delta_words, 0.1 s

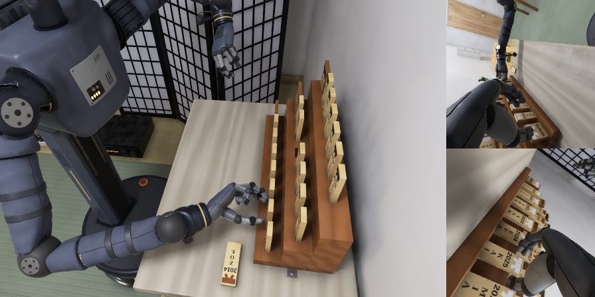R 61 680 386, 97 13 -21, 21 -6 98, 45, tips 15 17 124, 23 76 125, 7 77 126, -10 40 62, -21 39 57. L 5 588 848, 48 84 -24, 45 0 89, 44, tips 15 -17 124, 24 -76 125, 7 -76 125, -9 -40 66, -21 -39 59. Base. Camera 1585, -4 76 65, 100 5 0

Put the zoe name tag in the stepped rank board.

R left 15 near 5 tipaway 6 cw 5 tipleft 4 close 1t500501500i500500500m500500500r500500501l500500501 L right 0t500500500i500500500m500500500r500500499l500500500 B500500500
